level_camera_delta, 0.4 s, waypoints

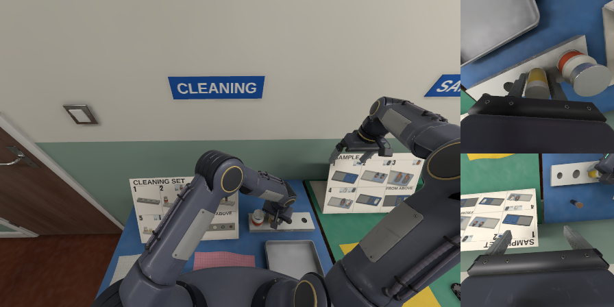R 445 482 440, 0 100 8, -100 0 -3, 110. L 193 753 329, 2 100 3, -87 0 49, 47. Base. Camera 805, 0 71 70, 100 0 0

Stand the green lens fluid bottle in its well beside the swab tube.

R500500500 L501487500500500500504 B500500500
